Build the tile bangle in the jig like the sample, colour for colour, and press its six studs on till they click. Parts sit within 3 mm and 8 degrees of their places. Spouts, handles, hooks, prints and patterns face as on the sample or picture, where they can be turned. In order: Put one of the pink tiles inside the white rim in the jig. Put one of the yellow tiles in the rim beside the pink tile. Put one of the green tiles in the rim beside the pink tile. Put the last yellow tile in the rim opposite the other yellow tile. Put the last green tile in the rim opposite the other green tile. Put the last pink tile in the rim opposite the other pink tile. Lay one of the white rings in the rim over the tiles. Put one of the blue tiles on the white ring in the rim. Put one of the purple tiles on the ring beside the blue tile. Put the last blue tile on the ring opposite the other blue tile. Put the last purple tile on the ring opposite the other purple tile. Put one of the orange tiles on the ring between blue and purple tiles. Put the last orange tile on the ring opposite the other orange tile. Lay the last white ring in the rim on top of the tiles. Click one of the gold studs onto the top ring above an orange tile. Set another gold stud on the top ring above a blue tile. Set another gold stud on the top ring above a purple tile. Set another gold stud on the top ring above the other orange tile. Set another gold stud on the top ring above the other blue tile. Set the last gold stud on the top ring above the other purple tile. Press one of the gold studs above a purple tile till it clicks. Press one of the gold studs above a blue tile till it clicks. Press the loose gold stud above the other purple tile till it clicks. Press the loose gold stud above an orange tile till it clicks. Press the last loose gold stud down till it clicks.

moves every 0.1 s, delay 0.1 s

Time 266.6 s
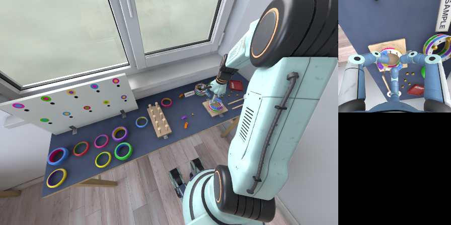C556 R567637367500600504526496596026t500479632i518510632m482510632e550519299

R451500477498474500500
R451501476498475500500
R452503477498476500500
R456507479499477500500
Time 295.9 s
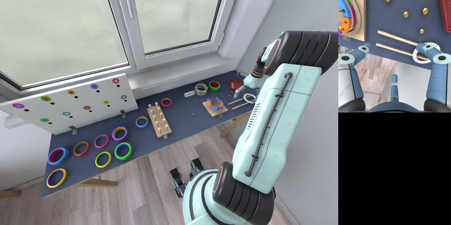C556 R625637374504599490598498520106t500439646i553530646m447530646e578538315

R532503514504496502500
R531505513504496501500
R528507512504496501500
R524510510503497501500
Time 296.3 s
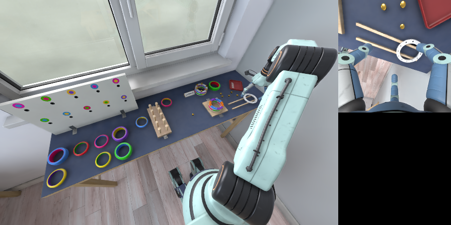C556 R639638380501600496597500525106t500439646i553530646m447530646e588548318

R519513509502498501500
R514514507502498500500
R510514505
R506512503501499500500
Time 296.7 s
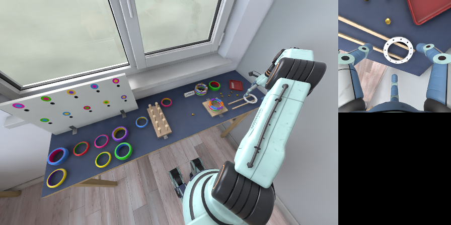C556 R648643384500600499596500529106t500439646i553530646m447530646e594558320

R503509501
R501505500
R500502500
hold
